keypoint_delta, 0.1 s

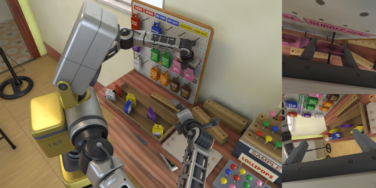R 148 647 540, -11 47 88, 44 81 -38, 110. L 264 727 925, 30 90 31, 72 0 -70, 55. Base. Camera 1002, -1 70 71, 100 1 0

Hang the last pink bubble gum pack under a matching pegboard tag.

R500500500 L500500500508500492492500508 B500500500
